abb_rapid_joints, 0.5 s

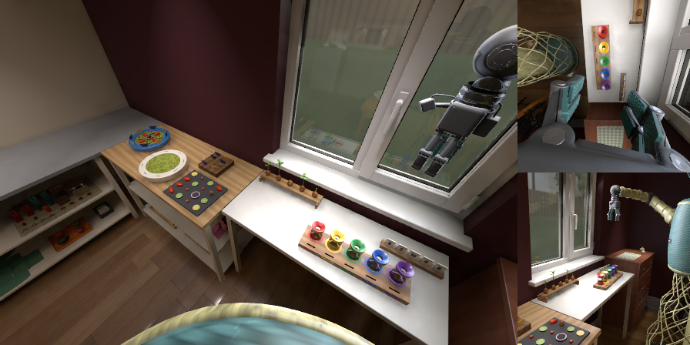R joints 142 59 54 116 -63 -90 -2, 607 -312 1361, -1 0 -100, 77 -64 -1, 73. Torso joints 812. Base. Camera 132 18 1667, 73 17 -67, 23 -97 0
MoveAbsJ [142.1,58.7,54.4,115.8,-62.6,-90.1,-1.6], vmax, fine, tool0;
g_MoveTo 73.3;
Set_torso [811.7];
Set_base [0.0,0.0,0.0];

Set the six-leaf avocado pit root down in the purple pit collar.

MoveAbsJ [137.3,50.7,53.8,113.6,-63.7,-90.0,-9.3], vmax, fine, tool0;
Set_base [-0.1,0.0,0.0];
